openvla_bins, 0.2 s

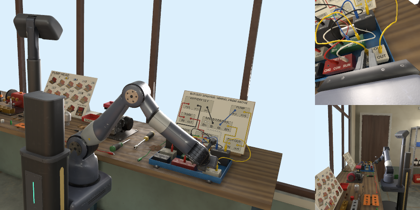R 230 270 1397, 32 36 87, 90 18 -41, 10. Base. Camera 674, 7 -96 -26

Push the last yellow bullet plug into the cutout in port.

128 132 130 128 128 128 0 128 128 128
